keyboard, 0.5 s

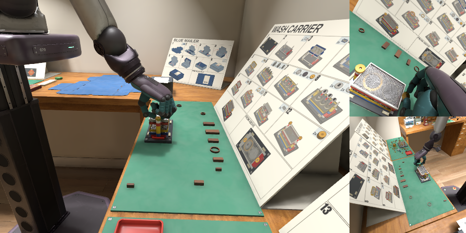R -41 236 520, 0 100 0, 100 0 -7, 4, tips 18 34 106, 18 60 108, 6 44 72, -10 40 64, -22 40 58. Base. Camera 1186, 1 39 92, 100 -3 0

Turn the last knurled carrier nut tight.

> f1 z4 thumb -10 -4 2 index 7 5 1
